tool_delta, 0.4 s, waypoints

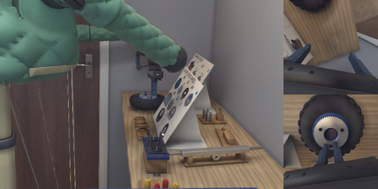R 82 498 2018, 1 100 0, -26 0 97, 15. L 41 409 2248, 0 100 0, -85 0 52, 110. Base. Camera 591, 1 25 97, 100 -3 0

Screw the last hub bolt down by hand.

R499500499500500405500 L500500500500500500500 B500499501
